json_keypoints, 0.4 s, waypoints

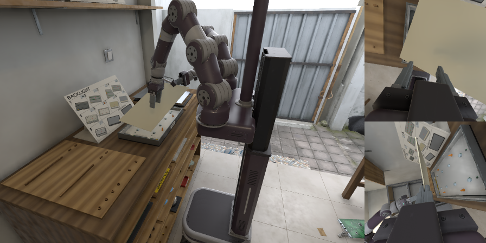R 415 -306 209, 58 77 -26, -8 -26 -96, 2. L 405 4 208, 17 0 -99, 0 -100 0, 61. Base. Camera -40 866 637, 28 -82 -50, -95 -31 -1
{"right": {"points": [345.4, -398.5, 240.5, 416.1, -303.1, 219.8, 414.4, -308.9, 199.0]}, "left": {"points": [385.3, 3.5, 326.3, 405.1, -36.6, 208.0, 405.4, 44.0, 208.1]}, "base": [0.0, 0.0, 0.000]}

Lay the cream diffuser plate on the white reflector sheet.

{"right": {"points": [423.7, -366.8, 205.5, 474.5, -259.5, 185.6, 474.1, -264.7, 166.3]}, "left": {"points": [385.4, 3.9, 326.3, 405.1, -36.5, 208.0, 405.2, 44.1, 207.9]}}
